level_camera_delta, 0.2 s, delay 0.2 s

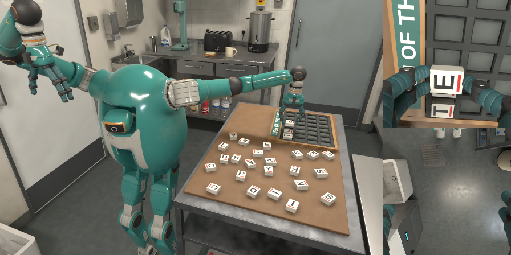R -448 291 797, 0 100 0, 91 0 -42, 126, tips 0 -75 146, 12 74 147, -12 74 147. L 467 602 1184, -1 100 -2, 95 0 -33, 36, tips 0 26 145, 12 -27 147, -12 -27 147. Base. Camera 679, -1 47 88, 100 2 0

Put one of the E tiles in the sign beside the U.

R500501500500500500500 L502507512501503499485t500495498i500504499m500504499 B500500500
